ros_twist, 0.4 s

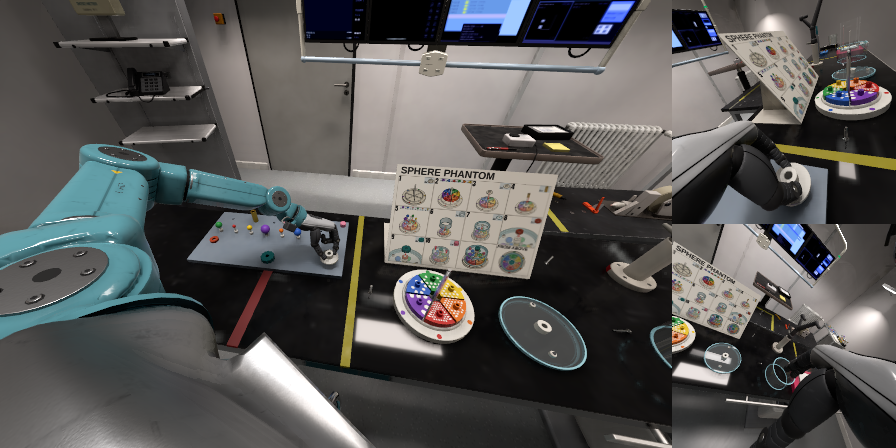R 340 -356 427, 0 0 -100, 100 0 0, 96, tips 15 -12 123, 21 106 124, 4 106 125. L 420 345 57, -13 -40 -91, -95 31 0, 10, tips 15 -28 124, 15 -61 125, 7 -44 64. Base. Head 39 42. Camera 93 53 565, 58 47 -67, 63 -77 0

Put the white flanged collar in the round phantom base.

right_twist: {linear: {x: 0.000, y: 0.000, z: 0.000}, angular: {x: 0.00, y: 0.00, z: 0.00}}
right_gripper: {position: 0.096}
right_thumb: {thumb_x: 0.000, thumb_y: 0.000, thumb_z: 0.000}
right_index: {index_x: 0.000, index_y: 0.000, index_z: 0.000}
right_middle: {middle_x: 0.000, middle_y: 0.000, middle_z: 0.000}
left_twist: {linear: {x: 0.045, y: -0.188, z: 0.099}, angular: {x: -0.01, y: 0.01, z: -0.12}}
left_gripper: {position: 0.000}
left_thumb: {thumb_x: 0.001, thumb_y: -0.002, thumb_z: 0.000}
left_index: {index_x: 0.000, index_y: 0.000, index_z: 0.000}
left_middle: {middle_x: 0.000, middle_y: -0.003, middle_z: -0.001}
cmd_vel: {linear: {x: 0.000, y: 0.000}, angular: {z: 0.000}}
head: {pan: 0.00, tilt: 0.00}
